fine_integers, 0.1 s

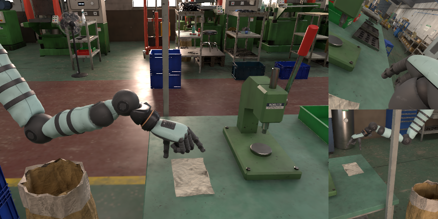R 633 -130 974, 28 1 -96, 94 -23 27, 71, tips 15 -12 123, 26 104 125, 5 44 74, -11 40 66, -27 37 59. Base. Camera 569 -749 1409, 1 91 -42, 100 -1 -1
63267,-12993,97443,23143,18363,3355,7116,1476,-1217,12300,2582,10442,12463,500,4357,7393,-1127,3972,6605,-2702,3747,5909,0,0,0

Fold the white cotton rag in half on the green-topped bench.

done
